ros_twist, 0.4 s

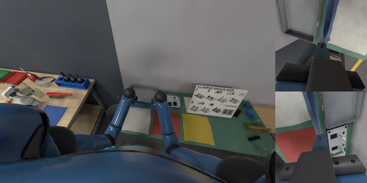R 494 -85 1028, 31 0 -95, 95 0 31, 2. L 493 112 1028, 30 0 -95, -95 0 -30, 2. Base. Head 9 54. Camera 102 11 1731, 57 9 -81, 15 -99 0

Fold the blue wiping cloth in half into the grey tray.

right_twist: {linear: {x: 0.112, y: 0.034, z: 0.004}, angular: {x: 0.01, y: -0.17, z: -0.02}}
right_gripper: {position: 0.000}
left_twist: {linear: {x: 0.115, y: 0.034, z: 0.005}, angular: {x: 0.00, y: -0.18, z: 0.00}}
left_gripper: {position: 0.000}
cmd_vel: {linear: {x: 0.000, y: 0.000}, angular: {z: 0.000}}
head: {pan: 0.00, tilt: 0.00}
